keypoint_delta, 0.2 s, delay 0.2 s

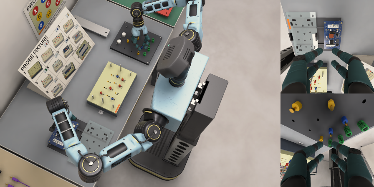R 70 1609 907, 15 86 -48, 95 0 31, 19, tips 18 -17 131, 19 18 131, -19 17 131, -19 -17 131. L -297 1493 432, 0 100 0, -90 0 43, 22, tips 19 19 131, 19 -19 131, -19 -19 131, -19 19 131. Base. Camera 1672, 4 93 36, 100 -4 0

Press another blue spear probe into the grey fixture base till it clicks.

R506534510508501503498501502t500500500i500500500m500500500r500500500 L500500500496500502504500498t500500500i500500500m500500500r500500500 B500500500
